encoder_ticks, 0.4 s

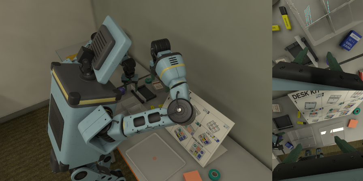R joints 136 40 -72 106 -61 115 -104, 391 -185 380, 0 0 -100, 0 -100 0, 110. L joints 130 37 -109 124 -82 76 131, 390 139 125, 0 0 -100, -74 67 0, 64. Torso joints 442. Base. Camera -100 -811 1012, 37 67 -65, 85 -53 -6
3597,2501,1228,3257,1356,3353,864,110,3528,2473,812,3453,1112,2914,3537,64,442,0,0,2048

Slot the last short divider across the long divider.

3598,2501,1228,3257,1357,3354,864,110,3536,2530,802,3427,1119,2926,3648,64,442,0,0,2048
